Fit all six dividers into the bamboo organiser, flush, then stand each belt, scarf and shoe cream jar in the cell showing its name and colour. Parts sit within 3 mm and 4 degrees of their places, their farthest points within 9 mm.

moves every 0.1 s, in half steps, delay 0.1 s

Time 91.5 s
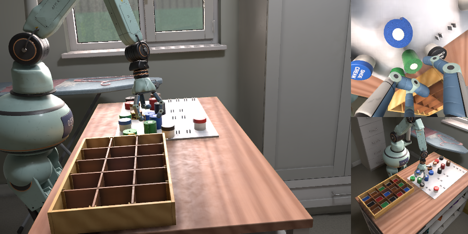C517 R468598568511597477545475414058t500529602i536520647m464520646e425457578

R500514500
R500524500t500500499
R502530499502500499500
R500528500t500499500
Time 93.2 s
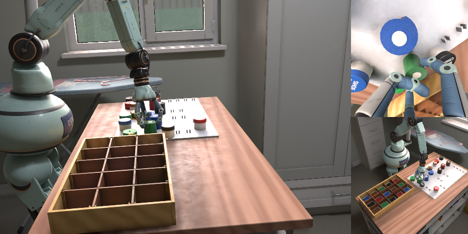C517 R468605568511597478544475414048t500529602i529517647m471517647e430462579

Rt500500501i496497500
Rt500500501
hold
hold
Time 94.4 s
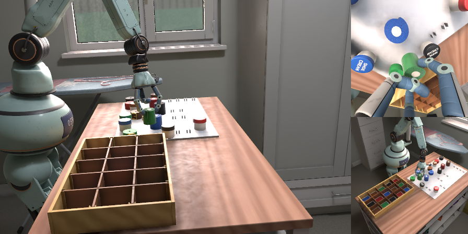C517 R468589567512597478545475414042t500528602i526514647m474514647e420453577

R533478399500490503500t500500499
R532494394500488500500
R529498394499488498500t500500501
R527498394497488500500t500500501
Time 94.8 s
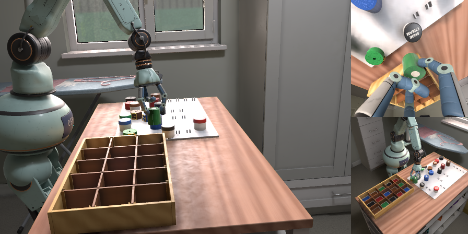C517 R475585545513597480552476418042t500528602i526514647m474514647e418452567

R524498390497488500500
R521500390500488500500
R520498389499488498500t500500499
R514498388497488500500
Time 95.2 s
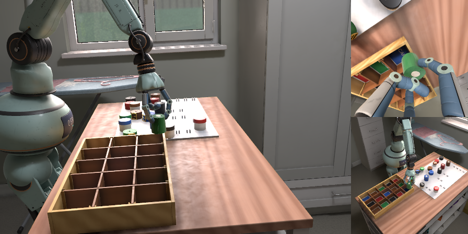C517 R480585521515597481558476422042t500528603i526514647m474514647e420455555

R510498389497486500500
R506500390500486500500
R503500389500488500500t500500501
R499498387497488500500
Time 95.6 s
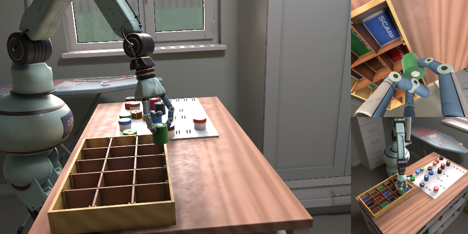C517 R482585497517597482565476428042t500528602i526514647m474514647e421460542

R493498389497488500500
R489498390499488498500t500500499
R483500392499488498500
R481502401497490500500
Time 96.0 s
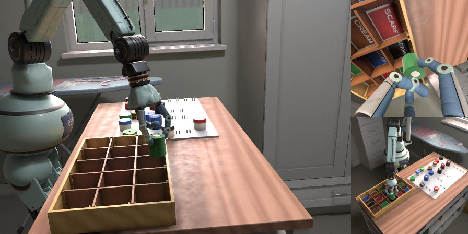C517 R480585472519597484571475435042t500528602i526514647m474514647e420467529

R485508421498494501500t500500501
R487516444500496500500t500500501
R493520468
R496518485
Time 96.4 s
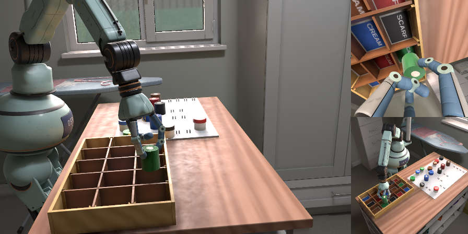C517 R477587457520597485574475438042t500528603i526514647m474514647e419474519

R499512496t500500499
R500506500
R500502500
Rt500500501
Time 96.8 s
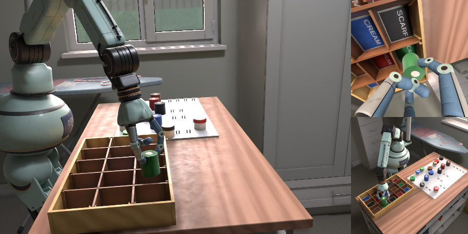C517 R477590456520597484574475438042t500528602i526514647m474514647e419476518

Rt500500501
hold
hold
Rt500500499
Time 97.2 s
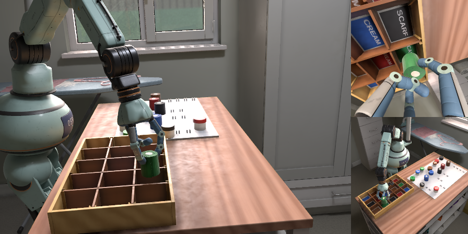C517 R477590456520597484574475438042t500528603i526514647m474514647e419476518

R500502500
R497510500
R496522501
R496536501t500500501
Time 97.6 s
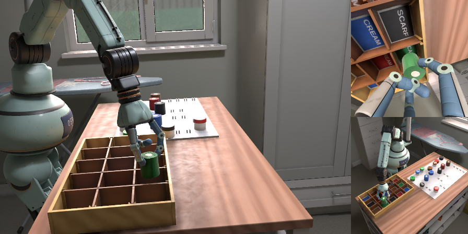C517 R476591456520597484574475438042t500528602i526514647m474514647e419476517

R500548500
R500552500
R500546500
R500534500t500500499
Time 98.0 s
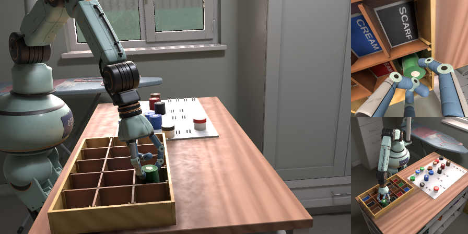C517 R476601456519597484574475438042t500528603i526514647m474514647e421482515

R500520500
Rt500499500
Rt500500501
hold
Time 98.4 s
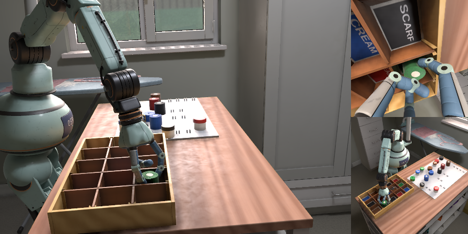C517 R476605456520597484574475438042t500528602i526514647m474514647e422485514

hold
Rt500500499i503503499m497502499
hold
Ri503503500
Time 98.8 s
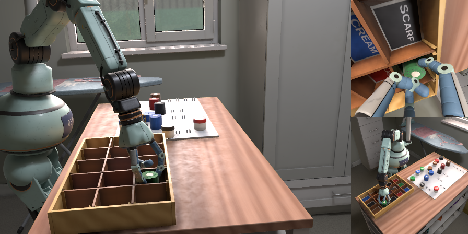C517 R476605456520597484574475438044t500528602i527515647m473515647e422485514

Ri504503500m496503500
Ri505503500m495503500
Rt500500501
Ri505503500m495503500
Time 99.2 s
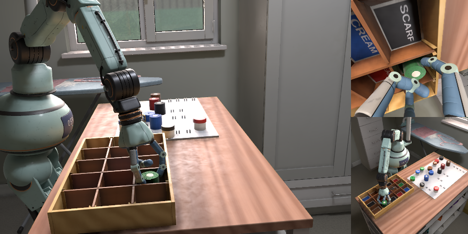C517 R476605456520597484574475438051t500528602i532518647m469518647e422485514

Rt500500499
Rt500500499m497502500
hold
Rt500500501
hold
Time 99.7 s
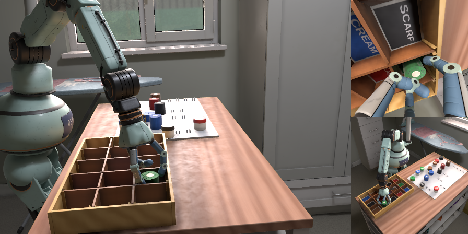C517 R476605456520597484574475438058t500528602i536521647m464521646e422485514

R500498500
R500484500
R502466506
R506454531t500500499
R509452561
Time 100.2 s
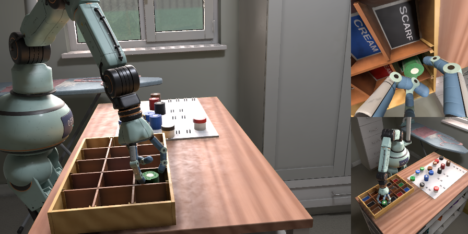C517 R476601456520597484574475438058t500528602i536521647m464521646e421482515

R514464587500502500500t500500501
R517484603t500500501
R517496608
R516500609
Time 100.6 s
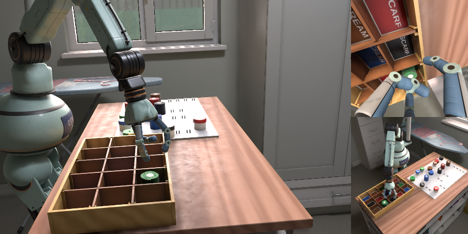C517 R479594473520597483574474438058t500528603i536521647m464521646e422471526

R514500610t500500499
R514500610500502500500
R511498610
R509498609
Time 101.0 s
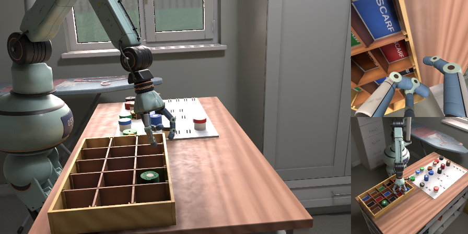C517 R482594497520597483573474437058t500528602i536521647m464521646e425465539

R506500609t500500501
R506500609
R504500610501502502500
R503500612t500500499
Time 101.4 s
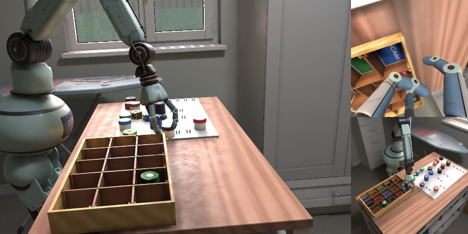C517 R484593521520597483573474437058t500528603i536521647m464521646e426461551

R500500611
R497500611
R497500611t500500501
R494500610503502500500t500500501
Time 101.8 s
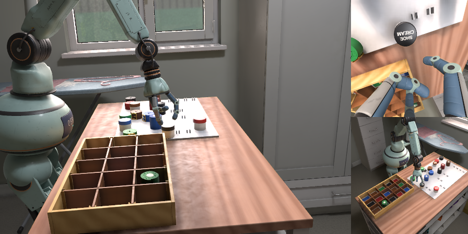C517 R484593546519597483573474437058t500528602i536521647m464521646e426459564

R493500609
R492500607
R489500610
R487500611500502500500t500500499
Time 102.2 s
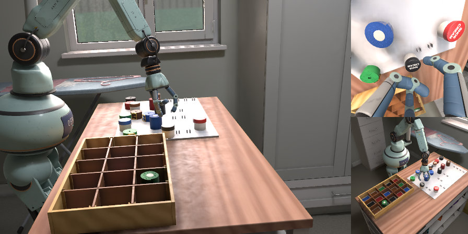C517 R483593570519597483573475436058t500528603i536521647m464521646e426458577

R487500608
R485500608
R482500607
R482500607t500500501
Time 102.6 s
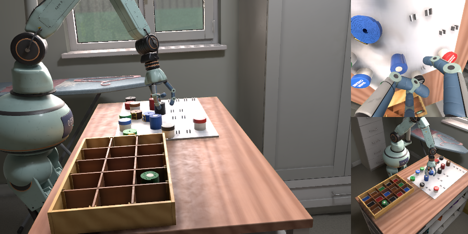C517 R480593594519597482572474435058t500528602i536521647m464521646e424459590

R480500609
R480500609
R479502604503502500500t500500499
R480506596
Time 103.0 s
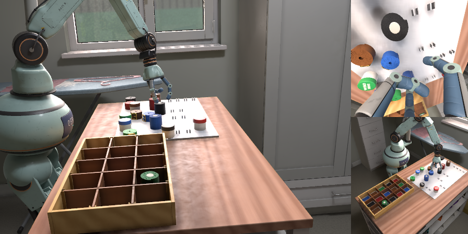C517 R476593617519597482572474435058t500529603i536521647m464521646e422461602

R483510579t500499500
R487516558t500500501
R492518536500500500500
R498518517
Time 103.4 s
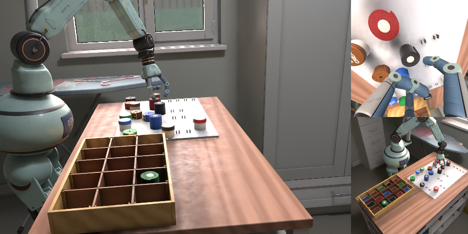C517 R472595635518597483571475435058t500528602i536521647m464521646e420465612

R500512507t500500499
hold
R500502500
hold
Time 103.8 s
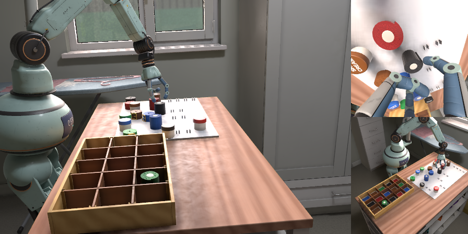C517 R472598637518597482571475435058t500528602i536521647m464521646e421467614

Rt500500501
hold
hold
R499506498
R499514498t500500499
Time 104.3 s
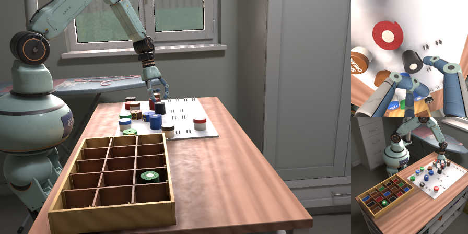C517 R472598637518597483571475435058t500528603i536521647m464521646e421467614

R500526500
R500532500t500499500
R500526500t500500501
R500518500
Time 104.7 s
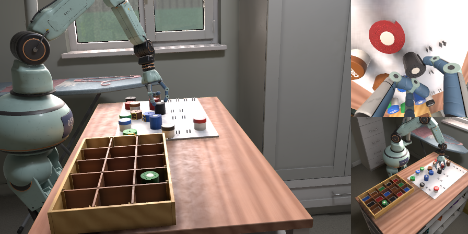C517 R472603637518597482571475434058t500528602i536521647m464521646e423470616

hold
Rt500500499
R500500500
hold
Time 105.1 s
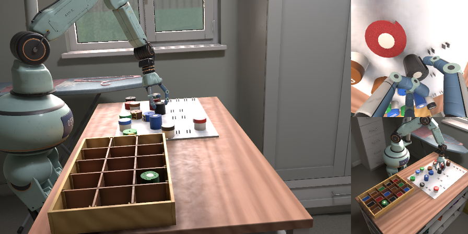C517 R472605637518597483571475435058t500528602i536521647m464521646e424472616

Ri496497500m504498500
Rt500500501i496498501m504498501
hold
Ri496498500m504498500
Rt500500499i495497500m505497500
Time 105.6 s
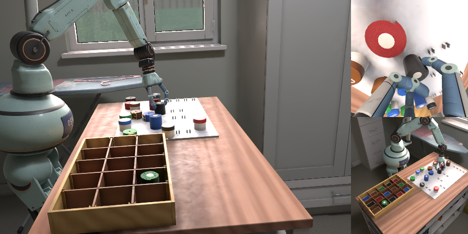C517 R472605637518597483571475435053t500528603i532519647m468519647e424472616

hold
Ri495497500m505497500
Rt500500501i495497499m505497499
Rt500500501
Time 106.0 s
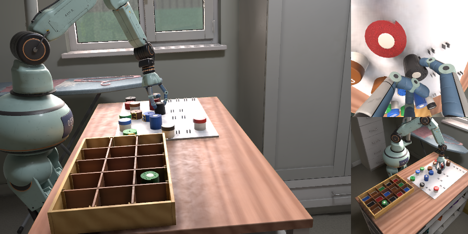C517 R472605637518597483571475435046t500528602i528516647m472516647e424472616

hold
Rm502499500
Rt500500499
hold
R500498500
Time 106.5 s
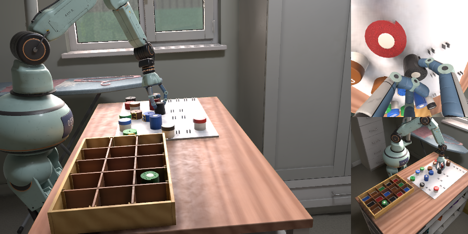C517 R472605637518597483571475435043t500528602i526515647m474515647e424472616

R500484500t500500501
R500462500t500500501
R500432500
R502414493
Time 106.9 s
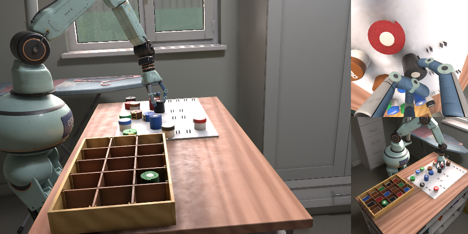C517 R472601637518597483571475434043t500528602i526514647m474514647e423469615

R508426458t500500499
R517452421500500500500
R524478400
R525492395500498500500t500500501
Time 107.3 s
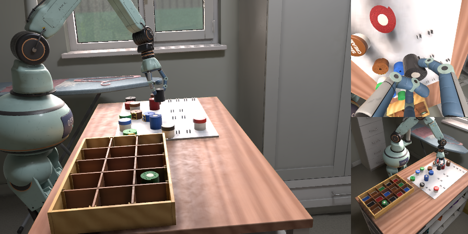C517 R474586628519597483571475435042t500528602i526514647m474514647e417459606

R524498393t500500501
R521500393
R520500391
R517500391t500500499i499500500
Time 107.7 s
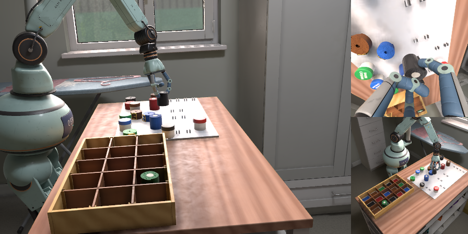C517 R479585605519597484572475435042t500528603i526514647m474514647e419455593

R515498392
R514498393497498500500
R510498391t500500501
R509498390t500500501
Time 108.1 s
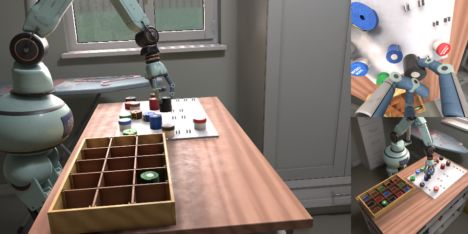C517 R482585581519597484572475436043t500528602i526514647m474514647e420454582

R507498388500500500500
R505500392
R501500390
R501498390499498498500t500500499
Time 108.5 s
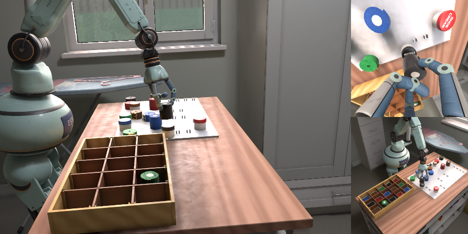C517 R483585557519597484573475436042t500528603i526514647m474514647e421453570

R499498390
R496498390
R494498388498498501500
R491500391t500500501
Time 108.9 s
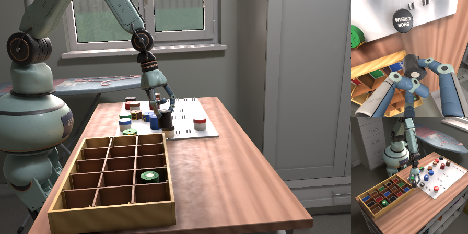C517 R483585533520597484573475437043t500529602i526514647m474514647e420455559

R490500392
R487498391t500499500
R483498392t500500499
R483500392
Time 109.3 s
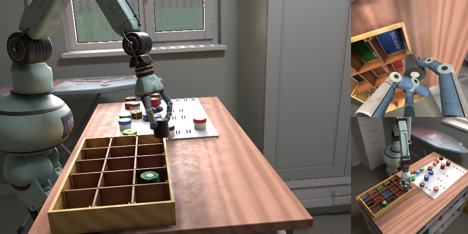C517 R481585509519597484574475437042t500528603i526514647m474514647e420457547

R482502395499498498500t500500501
R481504403t500500501
R483510422
R488514441498500501500
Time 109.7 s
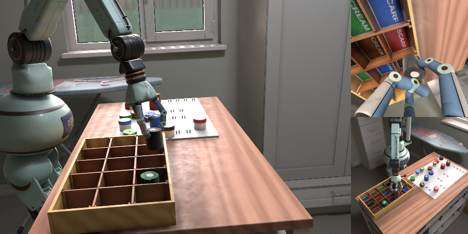C517 R477585487520597484574475438042t500528603i526514647m474514647e418461535

R493518465
R497518482t500500499
R499512496
R500504500
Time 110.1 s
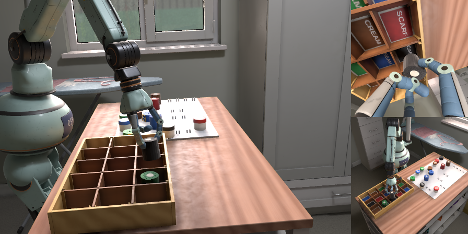C517 R475589478519597484574475438042t500528603i526514647m474514647e419465529

hold
Rt500500501
hold
R500500500t500500499
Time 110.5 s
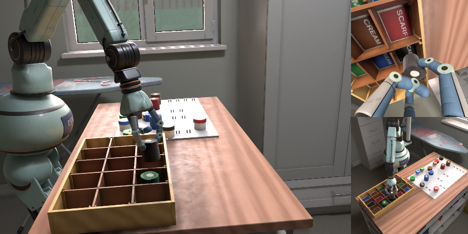C517 R475589478520597484574475438042t500528602i526514647m474514647e419466529

Rt500500499
hold
R498504501t500500501
R494510502
